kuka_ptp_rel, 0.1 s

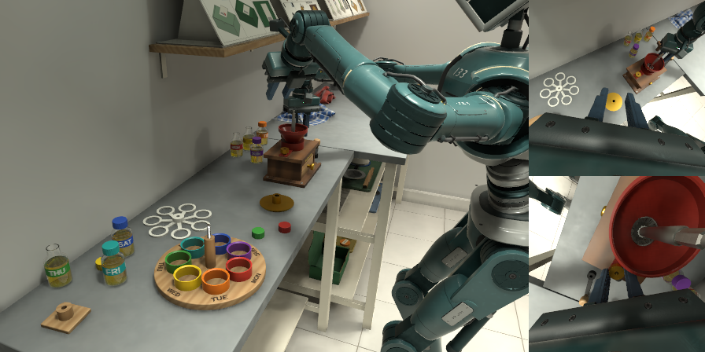R joints 81 25 -76 72 -99 95 -88, 558 -134 114, 0 5 -100, 72 69 3, 26. L joints 107 64 -83 106 -76 68 1, 507 213 326, 47 -47 -75, -70 -71 0, 31. Torso joints 415. Base. Camera 167 1106 547, 35 -84 -42, -92 -39 1

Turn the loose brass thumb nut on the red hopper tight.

R: PTP_REL {A1 -0.19, A2 -0.13, A3 0.40, A4 -0.19, A5 -0.24, A6 0.37, A7 11.56}
R: GRIP(0.1)
